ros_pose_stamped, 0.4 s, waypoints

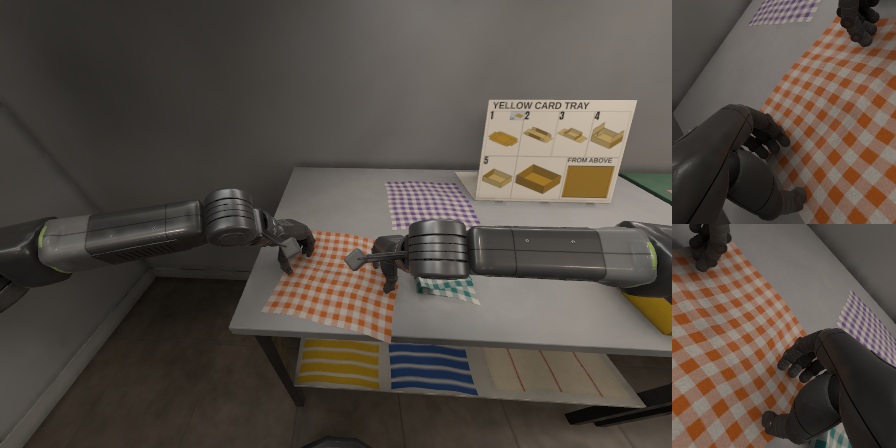R 465 -79 862, 0 0 -100, 99 17 0, 49, tips 15 15 124, 22 79 125, 4 79 125, -12 79 122, -27 81 109. L 500 115 860, -1 0 -100, -86 50 0, 49, tips 15 -15 124, 21 -79 125, 4 -79 125, -13 -79 121, -28 -81 110. Base. Head 3 32. Camera 165 5 1273, 75 4 -66, 5 -100 -1
right_pose: {position: {x: 0.4651, y: -0.0792, z: 0.8618}, orientation: {x: -0.643, y: -0.766, z: 0.000, w: 0.002}}
right_gripper: {position: 0.0488}
right_thumb: {thumb_x: 0.0150, thumb_y: 0.0151, thumb_z: 0.1242}
right_index: {index_x: 0.0215, index_y: 0.0792, index_z: 0.1254}
right_middle: {middle_x: 0.0041, middle_y: 0.0786, middle_z: 0.1250}
right_ring: {ring_x: -0.0123, ring_y: 0.0790, ring_z: 0.1216}
right_little: {little_x: -0.0274, little_y: 0.0809, little_z: 0.1093}
left_pose: {position: {x: 0.5004, y: 0.1148, z: 0.8603}, orientation: {x: 0.499, y: -0.867, z: -0.001, w: 0.003}}
left_gripper: {position: 0.0494}
left_thumb: {thumb_x: 0.0151, thumb_y: -0.0146, thumb_z: 0.1242}
left_index: {index_x: 0.0208, index_y: -0.0788, index_z: 0.1255}
left_middle: {middle_x: 0.0036, middle_y: -0.0793, middle_z: 0.1253}
left_ring: {ring_x: -0.0126, ring_y: -0.0790, ring_z: 0.1214}
left_little: {little_x: -0.0278, little_y: -0.0806, little_z: 0.1095}
base: {forward: 0.0000, left: 0.0000, turn_left: 0.000}
head: {pan: 0.053, tilt: 0.559}

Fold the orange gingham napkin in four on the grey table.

right_pose: {position: {x: 0.4660, y: -0.0796, z: 0.8542}, orientation: {x: -0.643, y: -0.766, z: 0.003, w: -0.001}}
right_gripper: {position: 0.0490}
right_thumb: {thumb_x: 0.0147, thumb_y: 0.0143, thumb_z: 0.1239}
right_index: {index_x: 0.0215, index_y: 0.0790, index_z: 0.1254}
right_middle: {middle_x: 0.0041, middle_y: 0.0785, middle_z: 0.1250}
right_ring: {ring_x: -0.0123, ring_y: 0.0792, ring_z: 0.1216}
right_little: {little_x: -0.0274, little_y: 0.0811, little_z: 0.1093}
left_pose: {position: {x: 0.5003, y: 0.1143, z: 0.8541}, orientation: {x: 0.500, y: -0.866, z: 0.000, w: 0.002}}
left_gripper: {position: 0.0493}
left_thumb: {thumb_x: 0.0150, thumb_y: -0.0140, thumb_z: 0.1244}
left_index: {index_x: 0.0209, index_y: -0.0786, index_z: 0.1255}
left_middle: {middle_x: 0.0036, middle_y: -0.0791, middle_z: 0.1252}
left_little: {little_x: -0.0277, little_y: -0.0808, little_z: 0.1095}
